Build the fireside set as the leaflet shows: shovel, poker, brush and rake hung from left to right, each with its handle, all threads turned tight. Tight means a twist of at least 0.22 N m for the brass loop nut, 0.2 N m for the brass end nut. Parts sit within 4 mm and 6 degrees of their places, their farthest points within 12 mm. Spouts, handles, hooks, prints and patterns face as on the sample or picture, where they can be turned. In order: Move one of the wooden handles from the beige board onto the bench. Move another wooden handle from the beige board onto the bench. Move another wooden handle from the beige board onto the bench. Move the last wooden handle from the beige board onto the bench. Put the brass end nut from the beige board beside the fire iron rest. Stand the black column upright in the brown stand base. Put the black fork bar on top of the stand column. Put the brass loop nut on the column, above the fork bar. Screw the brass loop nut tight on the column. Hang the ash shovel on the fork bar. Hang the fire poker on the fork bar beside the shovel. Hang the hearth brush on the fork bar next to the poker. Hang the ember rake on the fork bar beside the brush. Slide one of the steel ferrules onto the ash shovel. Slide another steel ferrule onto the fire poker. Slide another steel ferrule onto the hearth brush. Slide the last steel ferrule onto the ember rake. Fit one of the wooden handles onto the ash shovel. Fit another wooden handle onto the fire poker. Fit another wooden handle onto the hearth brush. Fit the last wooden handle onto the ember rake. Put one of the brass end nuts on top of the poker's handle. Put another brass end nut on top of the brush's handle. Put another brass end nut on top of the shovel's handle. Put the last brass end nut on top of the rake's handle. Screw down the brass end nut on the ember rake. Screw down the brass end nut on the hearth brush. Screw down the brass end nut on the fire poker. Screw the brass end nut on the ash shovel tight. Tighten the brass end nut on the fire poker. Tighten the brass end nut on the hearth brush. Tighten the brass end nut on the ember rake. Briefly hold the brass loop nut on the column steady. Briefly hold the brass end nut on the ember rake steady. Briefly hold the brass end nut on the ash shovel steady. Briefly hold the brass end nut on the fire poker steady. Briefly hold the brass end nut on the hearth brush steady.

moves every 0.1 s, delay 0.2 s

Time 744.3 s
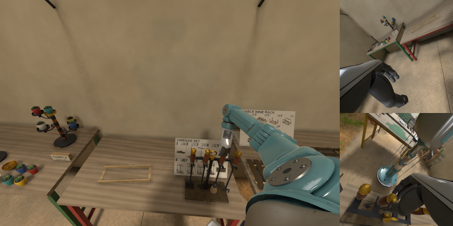C533 R574646384508598518458519411021t515528624i521567625m504562625e579579332 L408682179500600500565500424049t515485624i521421626m504421625e468587132 E459533

Rt500502500i500498500m500500499
Rt501507499i500495499m500500499
Rt501511498i500492498m500499499
Rt501507499i500494499
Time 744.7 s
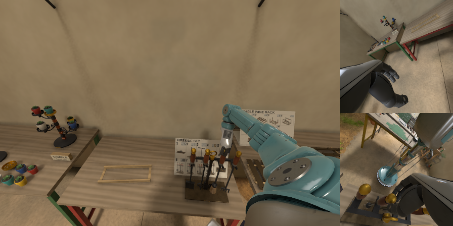C533 R574646384508598518458519411021t515526624i521567625m504557625e579579332 L408682179500600500565500424049t515485624i521421626m504421625e468587132 E459533

R500500500500504500500t500505499i500495499
R499500500500523500500t500505499i500494499
R499500501500543500500t501507498i500493498
R499500501500553500500t502508498m500499500
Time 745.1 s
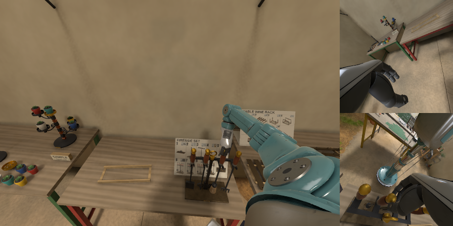C533 R574646385508598517456519412017t515529624i521566626m504557624e579579332 L408682179500600500565500424049t515485624i521421626m504421625e468587132 E459533

R499500501500556500500t503509498i499492498m500498500
R498500501500556501500t503510497m500498499
R498500501500556501500t503512497i499491498
R499501501500556501500
